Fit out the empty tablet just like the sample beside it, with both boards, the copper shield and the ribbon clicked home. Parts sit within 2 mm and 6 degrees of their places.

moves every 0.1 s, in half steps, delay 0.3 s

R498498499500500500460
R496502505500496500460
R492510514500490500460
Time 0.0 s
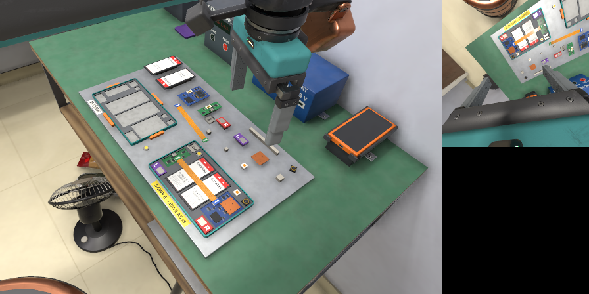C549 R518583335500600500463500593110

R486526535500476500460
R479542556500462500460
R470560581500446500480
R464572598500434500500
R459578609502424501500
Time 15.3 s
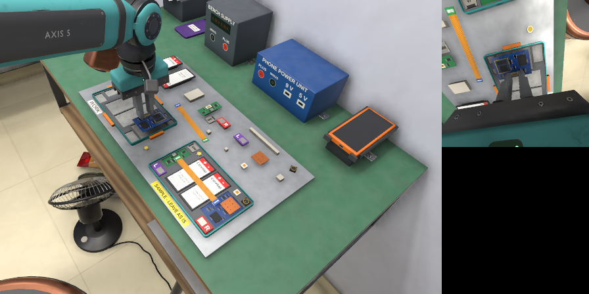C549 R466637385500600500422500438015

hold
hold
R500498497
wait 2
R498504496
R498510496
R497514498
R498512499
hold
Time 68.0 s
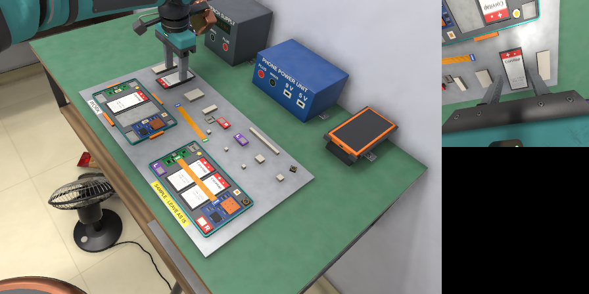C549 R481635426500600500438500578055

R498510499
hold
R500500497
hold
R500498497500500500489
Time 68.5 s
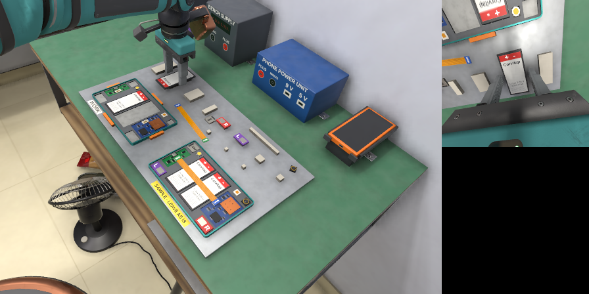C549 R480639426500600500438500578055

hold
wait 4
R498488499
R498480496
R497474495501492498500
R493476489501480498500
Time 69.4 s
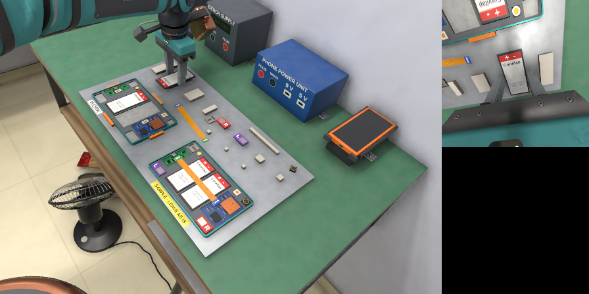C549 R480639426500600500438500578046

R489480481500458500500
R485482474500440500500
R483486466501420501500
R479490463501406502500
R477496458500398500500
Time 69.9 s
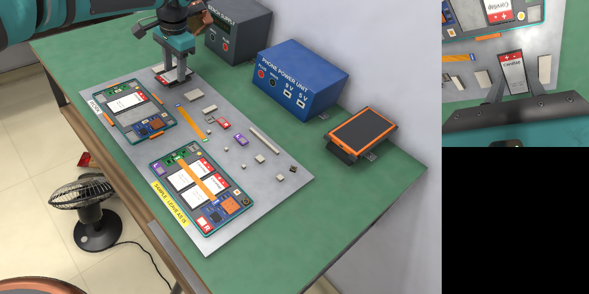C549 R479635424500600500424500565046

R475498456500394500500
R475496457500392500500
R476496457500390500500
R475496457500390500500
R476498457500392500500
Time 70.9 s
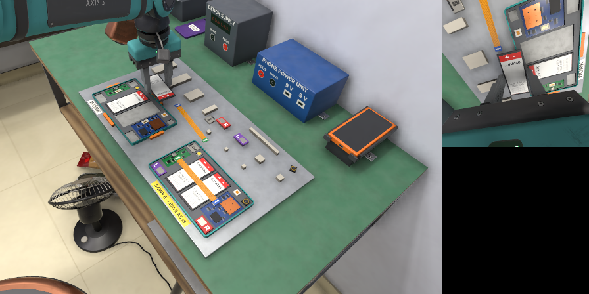C549 R470634407500600500432501427046

R476496456500390500500
R476496457500392500500
R477498458500394500500
R478500461500404500500
R481504465498416500500
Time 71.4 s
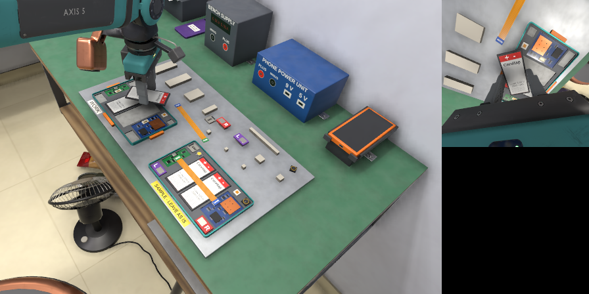C549 R465634399500600501497500400046

R484508473498436499500
R489514481498456499500
R495512490500476500500
R496508495
R498502496
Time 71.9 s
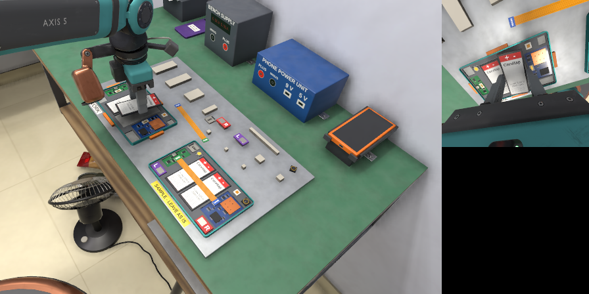C549 R461636392500600500559500419046

hold
hold
hold
hold
hold
hold
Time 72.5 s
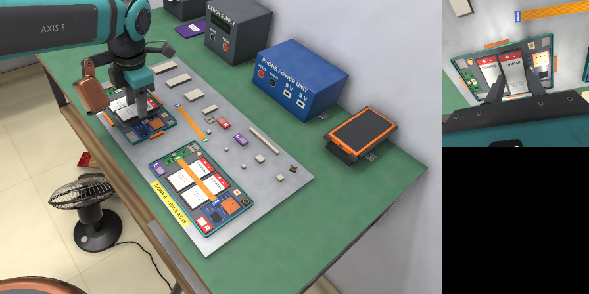C549 R461637391500600500562500422046

R498504499
R500510497
R500514497
R500512497
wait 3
R498498499500498500506
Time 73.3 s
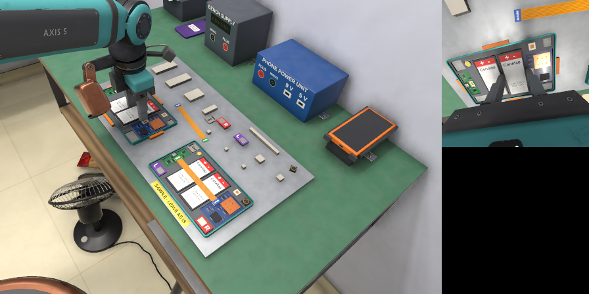C549 R461640391500600500562500422046

hold
hold
hold
hold
hold
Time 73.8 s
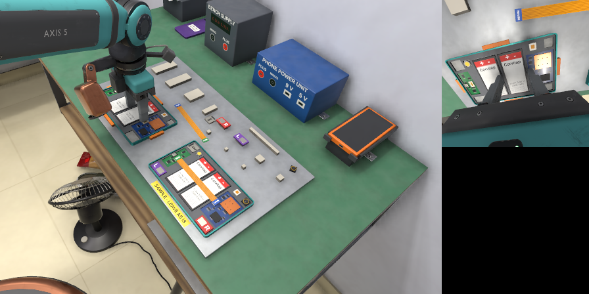C549 R461640391500600500563500422051

R500490497
R500482497
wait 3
R500496500500500500478
hold
hold
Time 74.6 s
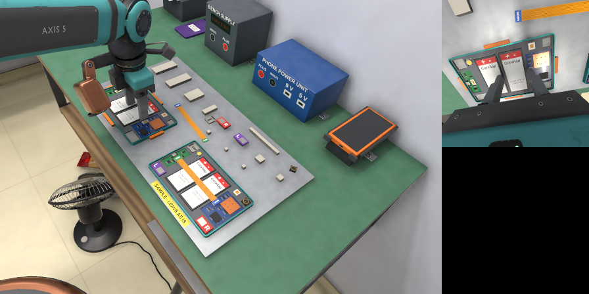C549 R461638391500600500563500422052

hold
R498498496
R498504496
R500510497
R500514497
R498512499
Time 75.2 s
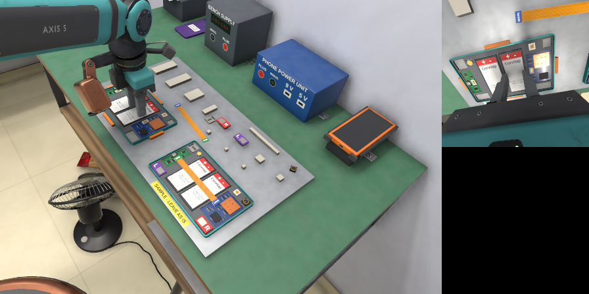C549 R461638391500600500563500422030

R498510499
R498510499
hold
R498512499
hold
hold
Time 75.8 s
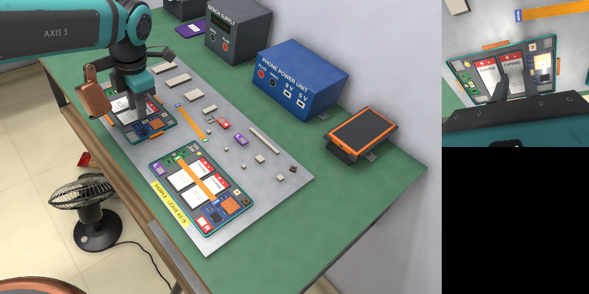C549 R461640391500600500563500422030

hold
R498496499
R500482497500502500500
R505472497500508500500
R515466497501518498500
R534470496501534498500
R550476497500552500500
R565484496500568500500
R575490496500580500500
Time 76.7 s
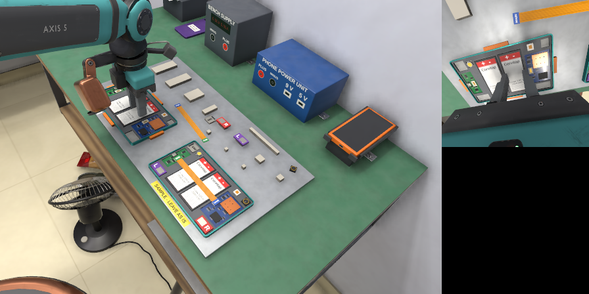C549 R462636391500600500558500418030

R583496494500588500500
R587496494500590500500
R588498494500592500500
R588498494500592498500
R588498494502592498500
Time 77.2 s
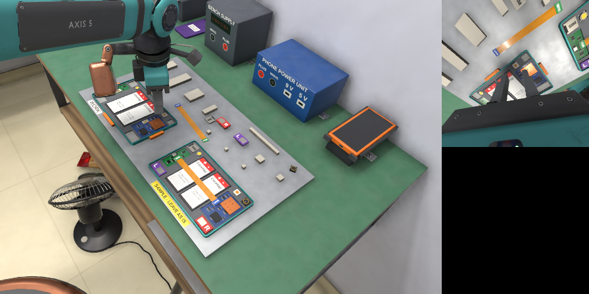C549 R477634391500600500509500400030

R585498495501588498500
R578500496502582499500
R569502496500572500500
R552508496500554500500
R534510496500536500500
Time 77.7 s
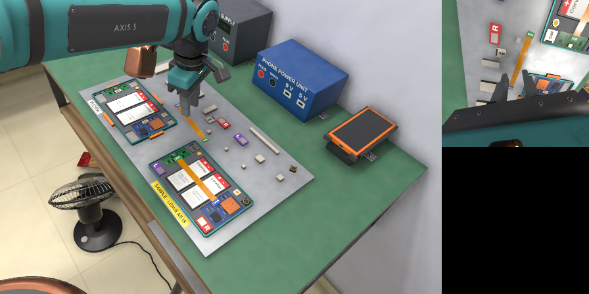C549 R497634390500600500441500420030

R517508497501520499500
R507504498
hold
hold
hold
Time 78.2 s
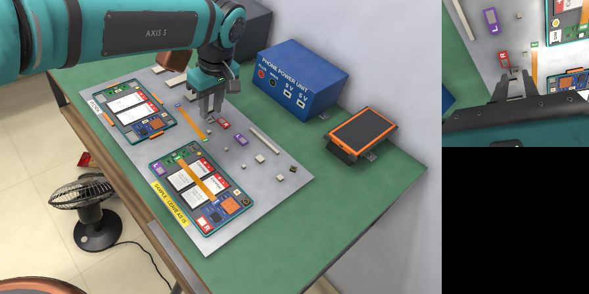C549 R505636390500600500421500439030

R498498499
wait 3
R500504497
R497512498
R497518498
R497520498
R500516497
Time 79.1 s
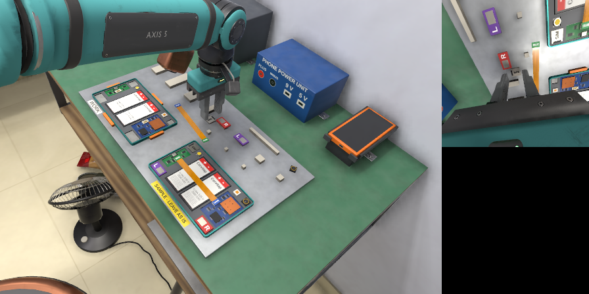C549 R505638390500600501421500439030

R500510497
R500504497500500500500
hold
hold
R498496499500500500489
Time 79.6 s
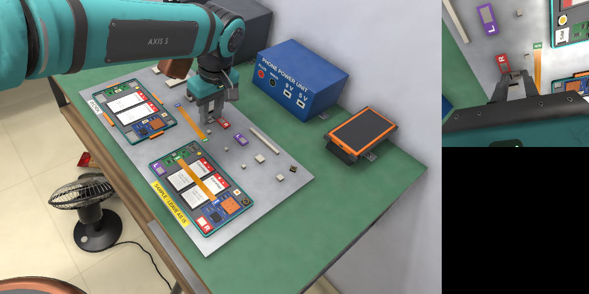C549 R505641390500600500421500439030

hold
hold
hold
hold
hold
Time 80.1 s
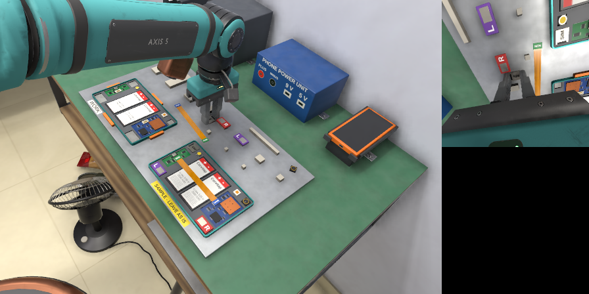C549 R504641390500600500421500439021

R500478497
R498462499500498500500
R490458503500492500500
R480470510500482500500
R460480522500466500500
R442484532500448500500
R421486541500432500500
R407490547500420500500
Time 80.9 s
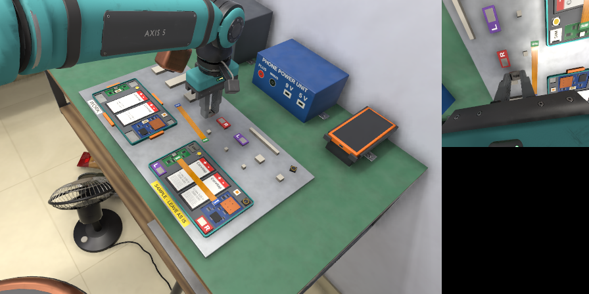C549 R503636391500600500425500434021

R399494553500412500500
R397496554500408500500
R396498556501406502500
R395498556501408502500
R396498557500408502500
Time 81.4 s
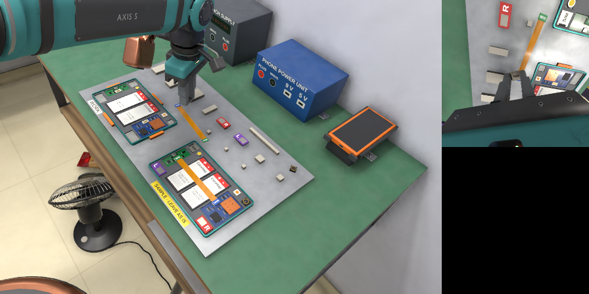C549 R486634401500600500468500405021

R399498554500410500500
R407500550500418500500
R418504542502428501500
R438508532502446501500
R458512522502462501500
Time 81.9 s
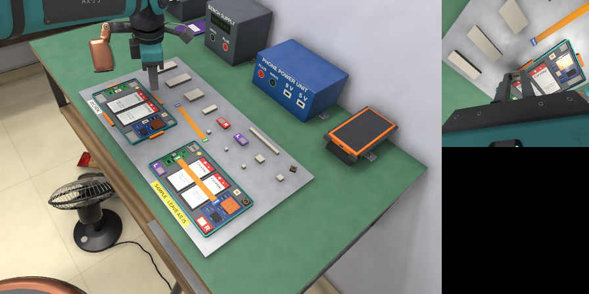C549 R462634414501600500540499408021

R476510510500480500500
R489508504
hold
hold
hold
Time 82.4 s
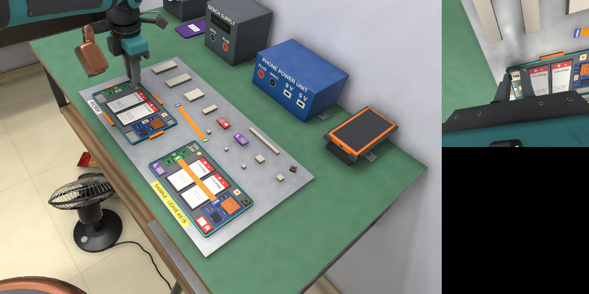C549 R453637419500600500564500423021

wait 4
R497504497
R498510496500502500500
R498514496
R500510497
R500506497
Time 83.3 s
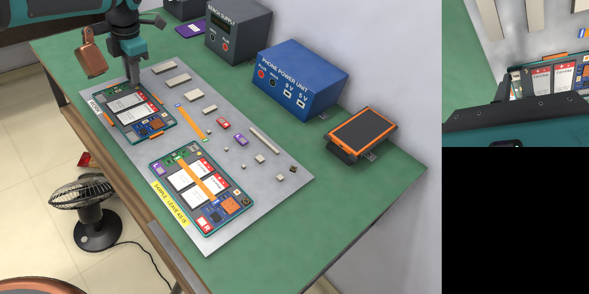C549 R453638419500600500563500423021

hold
hold
R498498499500500500505
hold
hold
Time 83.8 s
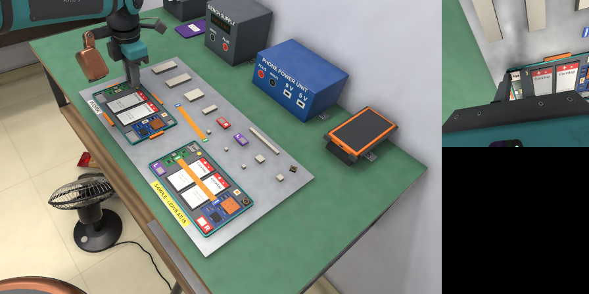C549 R453640419500600500563500422021

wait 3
R500488497
R501480496
R509472492502504501500
R521472484502508501496
R542476470500514500500
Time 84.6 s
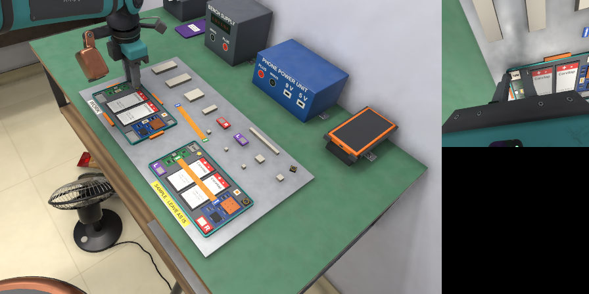C549 R453639419500600500563500422026

R566480455500520500500
R587486440500528500500
R603492430500532500500
R611496424500536500500
R615498421501538498500
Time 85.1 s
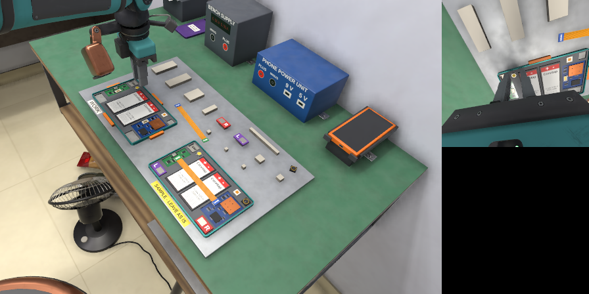C549 R463634413500600500554500416022

R615498420499538497500
R616496420499538497500
R617496420498538499500
R617498421500538500500
R617498420500538500500
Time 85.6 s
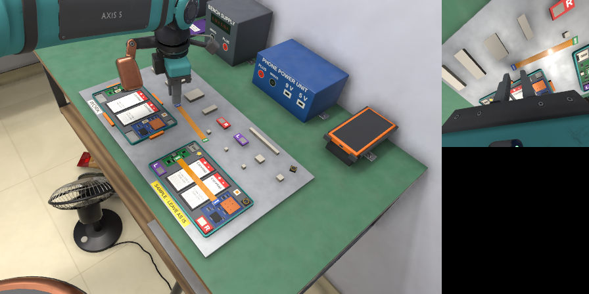C549 R489634395500600500527500404022

R615498421500538498500
R616496419498538498500
R617496420498538498500
R618498421498538498500
R618498420500538498500
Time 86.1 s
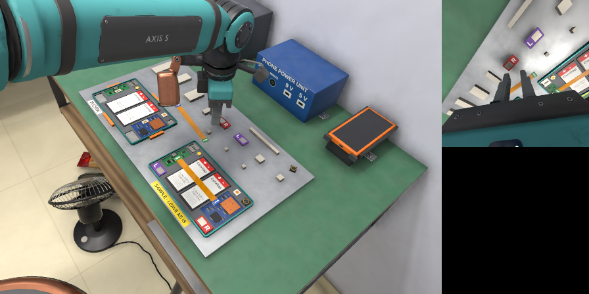C549 R512634381499600501502501400022

R616498422500536500500
R612498423500536500500
R602500429500532498500
R590504439500530498500
R569506452499522498500
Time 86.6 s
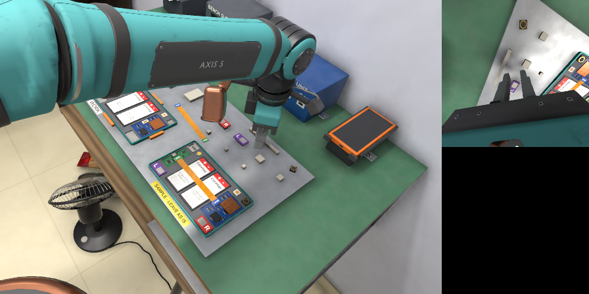C549 R536634364499600500475500403022

R548508466499516498500
R525510482
hold
hold
R499498498500500500500
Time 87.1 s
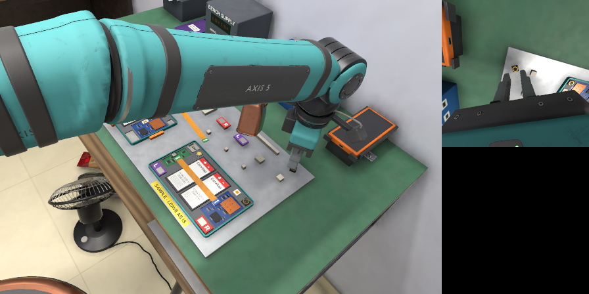C549 R551636355500600500460500408022

hold
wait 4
R497504499
R497510499
R497518499
R499520498
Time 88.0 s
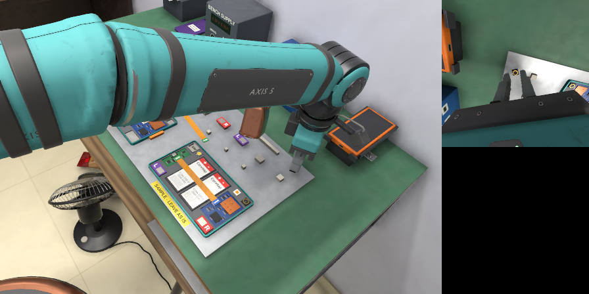C549 R551637355500600500460500408022

R499516498
R499510498
R499504498
hold
hold
